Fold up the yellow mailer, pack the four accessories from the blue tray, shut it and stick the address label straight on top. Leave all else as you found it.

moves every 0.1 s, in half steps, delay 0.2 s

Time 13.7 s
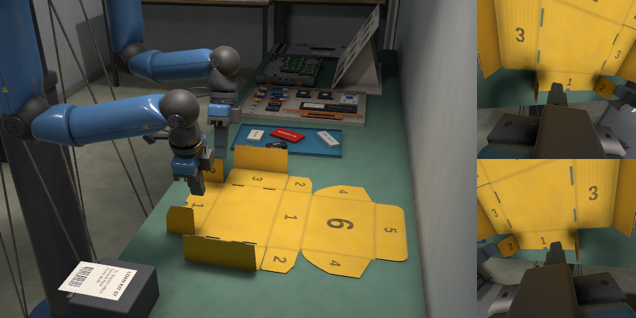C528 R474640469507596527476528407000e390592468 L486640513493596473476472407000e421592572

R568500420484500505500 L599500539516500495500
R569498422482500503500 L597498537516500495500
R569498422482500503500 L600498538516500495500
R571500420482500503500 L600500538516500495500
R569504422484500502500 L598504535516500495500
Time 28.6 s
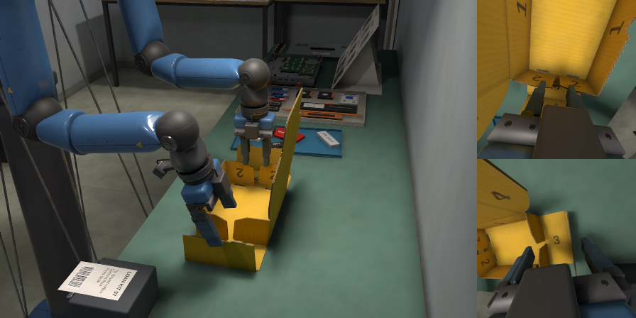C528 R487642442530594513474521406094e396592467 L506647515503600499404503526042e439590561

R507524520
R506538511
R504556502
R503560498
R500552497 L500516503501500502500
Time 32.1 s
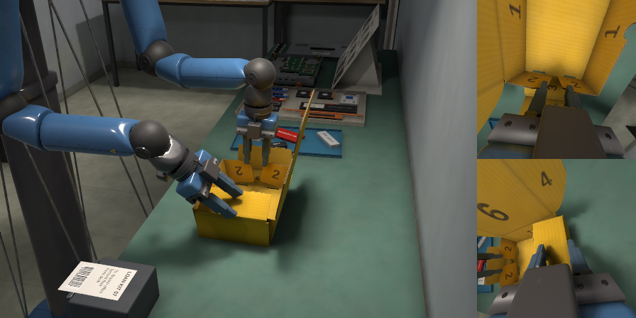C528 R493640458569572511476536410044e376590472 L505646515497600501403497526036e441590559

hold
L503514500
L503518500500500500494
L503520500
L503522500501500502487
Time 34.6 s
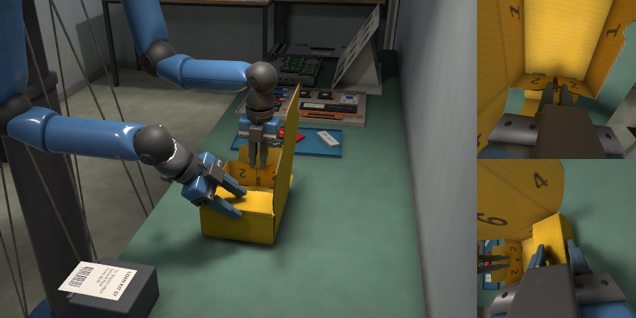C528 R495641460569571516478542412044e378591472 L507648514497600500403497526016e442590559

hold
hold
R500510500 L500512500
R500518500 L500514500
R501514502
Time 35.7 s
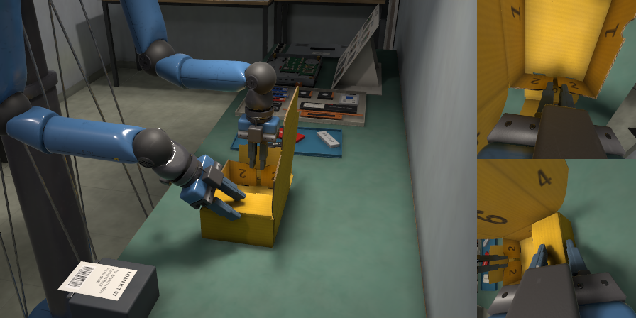C528 R494644460569571516478541412040e378591472 L506648514498600500403498526016e442589559

R504512502494498505500
R504514502491498504500
R504514502491500504500
R504512502491500504500
R506512501490500503500
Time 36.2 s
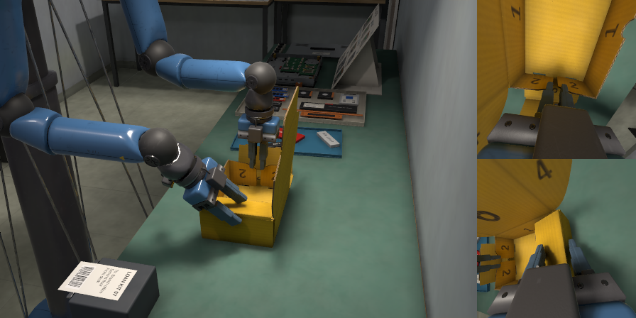C528 R495647460565575512478535409048e380591470 L506649514498600500403498526016e442589559

R506512501490500503500
R506512501490500503500
R504510502
R503506500497500500500
hold
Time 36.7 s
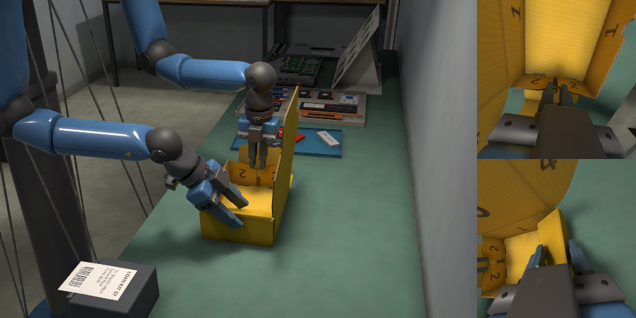C528 R496649461563577505477526406048e381591469 L506649514498600500403498526016e442589559

hold
R503506498492500503500
R504510492485498506490
R506514491482498506490
R504520489481500504481
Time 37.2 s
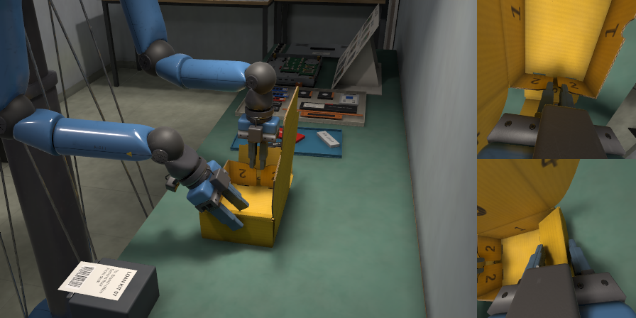C528 R496650460563578503477522405048e381591469 L506649514498600500403498526016e442589559

R507530490479502505500
R510534490478502507500 L500514500
R512522486484500505500
R509512481491500502469
R504508485
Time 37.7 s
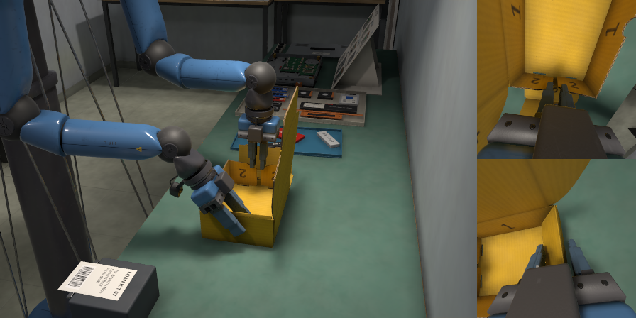C528 R497655459559580489477504403040e384592467 L507649514498600500403498526015e442589559

R504506492498502501500
R505508496
R505512496
R503522498497500500493
R503532498
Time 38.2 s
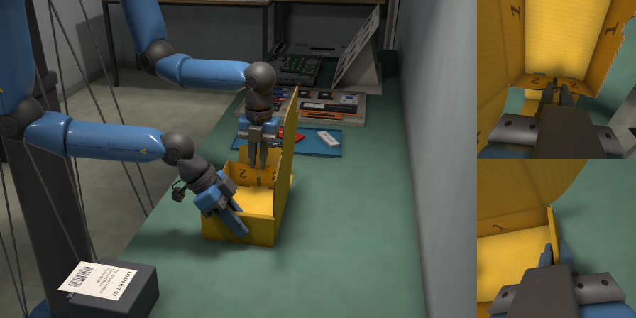C528 R498656457559580487477501403016e386592467 L506648514498600500403498526016e442589559

R503544498
R502550499
R503544500
R503540500501500502500
hold
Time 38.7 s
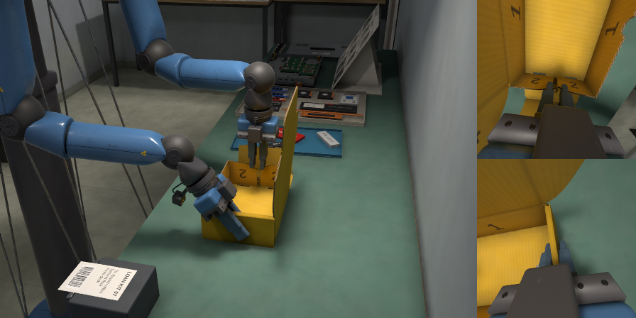C528 R498658457559580486477500403014e387592467 L506648514499600500403499526016e442589558

hold
hold
hold
hold
hold
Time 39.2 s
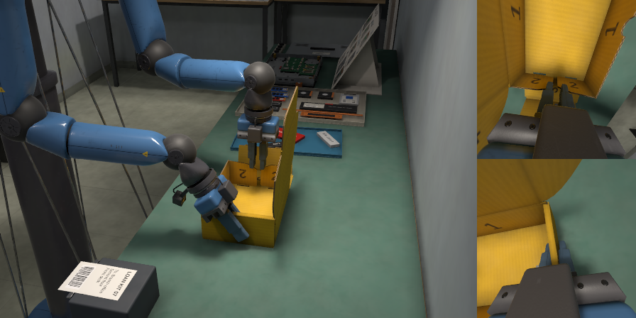C528 R498659456557581486476500403013e387592467 L506648514499600500403499526016e442589559

hold
hold
hold
hold
R504532502500498497506
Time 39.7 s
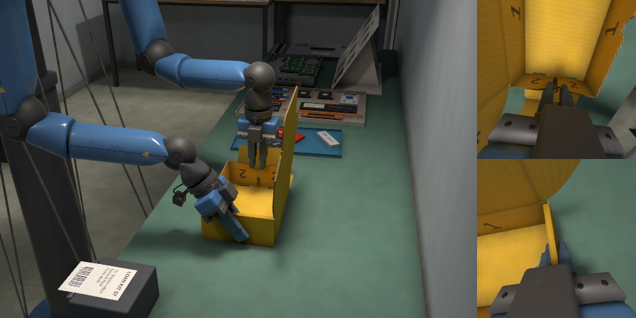C528 R498659457557581486476500403014e388592467 L506648514499600500403499526016e442589559

R504536502
R504538499
R504540499
hold
hold
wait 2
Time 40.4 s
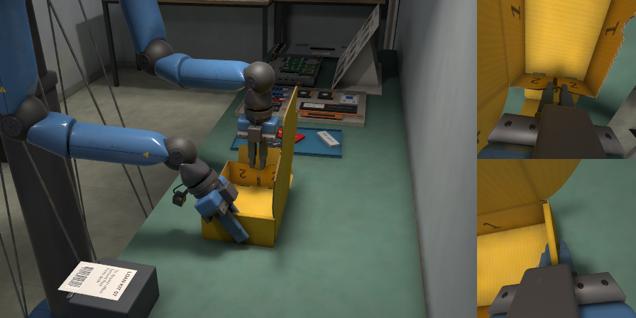C528 R497660457556581486476500403014e388592467 L506649514499600499403499526016e442589559

hold
hold
R503540498
R502542496
hold
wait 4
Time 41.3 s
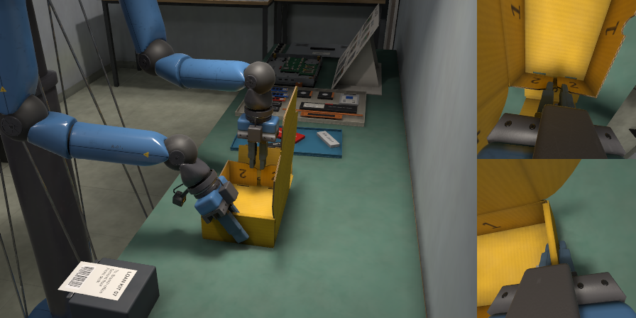C528 R497660457556582486476500403014e388592467 L506649514499600499403499526016e442589559

R502542496500498493507
R500544493
R497548492
R496548491498500494500
hold
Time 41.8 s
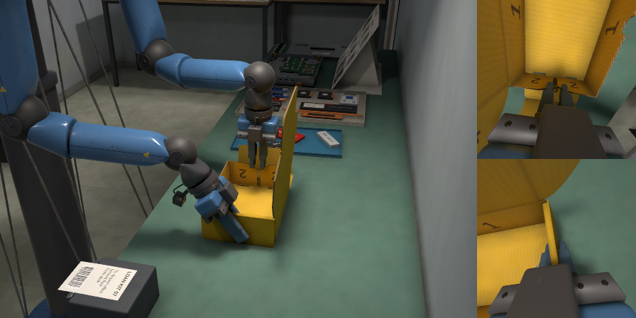C528 R497660456556582486476500403014e388592467 L506649514498600499403499526016e442589559

hold
hold
hold
R498548491498500491490
hold
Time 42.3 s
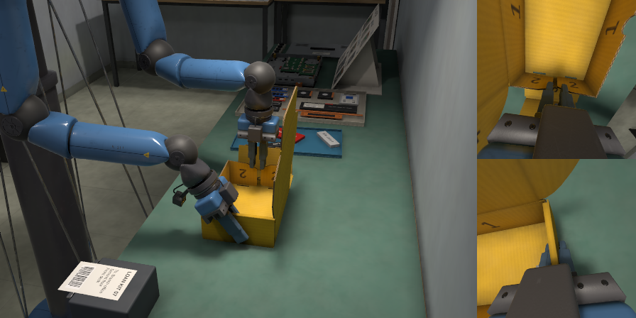C528 R497660456555582486476500403014e388592467 L506649514498600499403499526016e442589559

hold
hold
hold
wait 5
R505504496501500502500
hold
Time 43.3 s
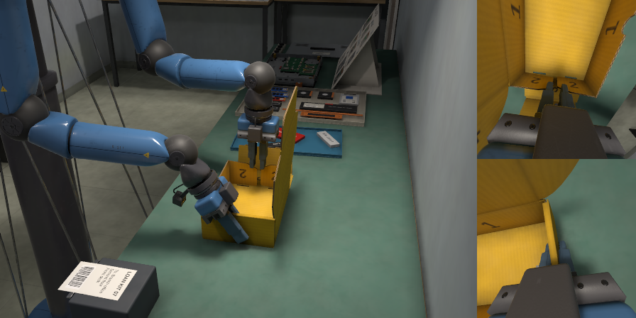C528 R497660456555582487476500403013e388592467 L506649514498600499403499526016e442589559

hold
hold
R500500500500500500500
hold
hold
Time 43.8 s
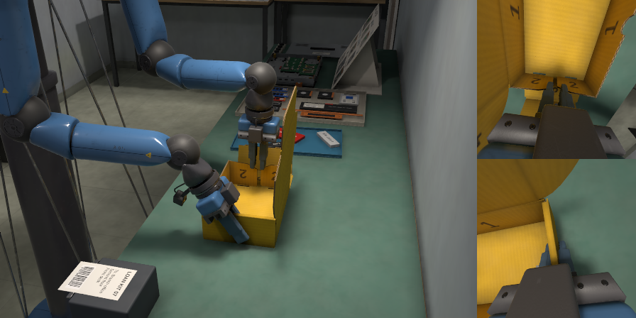C528 R497660456554583488477500403013e389592467 L507649514498600500403498526015e442590559

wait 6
R500500500500500500510
R500500500500500500507
hold
hold
hold
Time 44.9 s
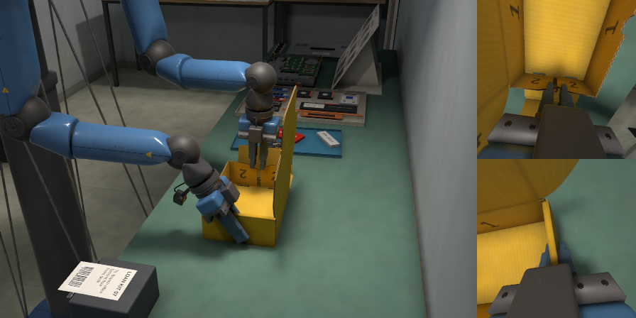C528 R497660456553584487477500403013e389592467 L507649514498600500403498526015e442589559

hold
hold
hold
R510530493498498494489 L500476500
R514554489496496488500 L500448500500492500500
R509560488498498491500 L503460498501454502500
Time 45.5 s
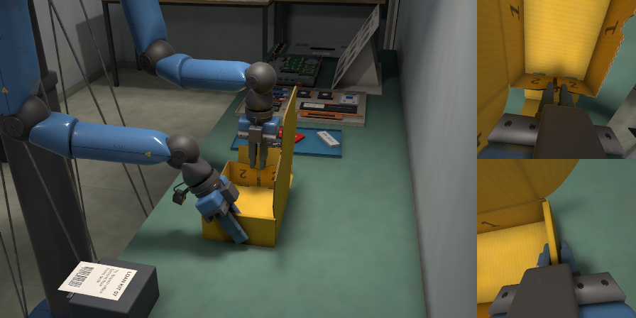C528 R498660456554583487477500403015e388592467 L506648514498600500403498526016e442589559

L509492496502414503500
R512510493501500502495 L516518491500528500500
hold
hold
hold
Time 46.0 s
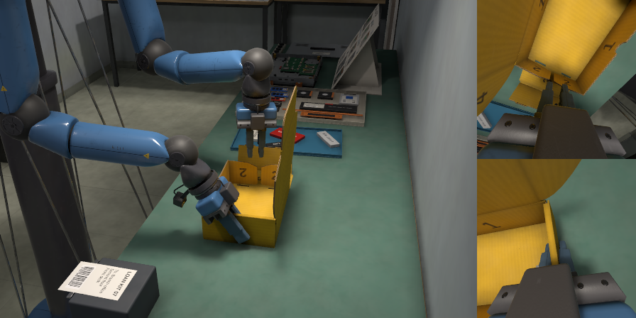C528 R499660456556582488478500403014e389592467 L506643514498600500401498516017e442590559

hold
R499506498
R499506498
R499506498
R499502498
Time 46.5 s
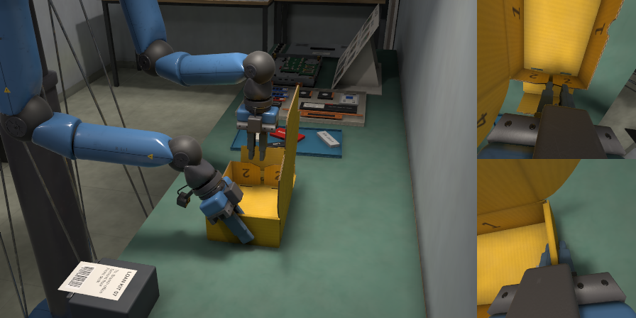C528 R500659456557581488478501403013e390592467 L506642514498600500403498523017e442590559

R499500498
L498494501
R500506500 L500482500
R500510500 L502480499501484502500
L502490499501440502500
